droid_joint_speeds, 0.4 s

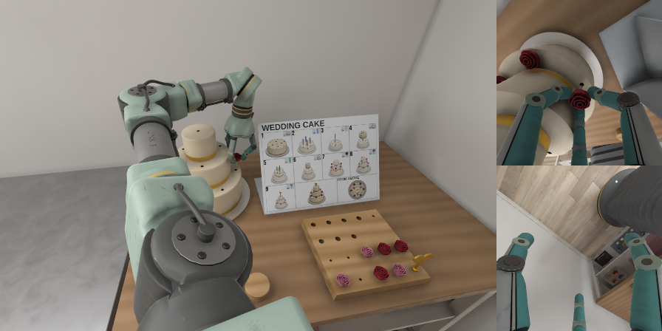R joints -17 130 29 110 -83 100 94, 385 -351 358, 0 0 -100, 0 100 0, 142, tips 0 -82 147, 71 41 147, -71 41 147. L joints 70 100 -73 82 -129 116 -68, 234 703 162, -14 3 -99, 97 -19 -14, 27, tips 0 23 146, 18 -10 146, -19 -10 146. Torso joints 362. Base. Head 70 37. Camera 53 83 611, 27 75 -60, 94 -34 0

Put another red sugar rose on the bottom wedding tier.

[0.00, 0.00, 0.00, 0.00, 0.00, 0.00, 0.00, 0.00, 0.000, 0.000, 0.000, 0.000, 0.000, 0.000, 0.000, 0.000, 0.000, 0.01, 0.03, -0.08, 0.06, 0.07, -0.09, 0.08, 0.91, 0.000, 0.000, 0.000, 0.000, 0.000, 0.000, -0.004, 0.000, 0.001, 0.000, 0.000, 0.000, 0.000, 0.00, 0.00]
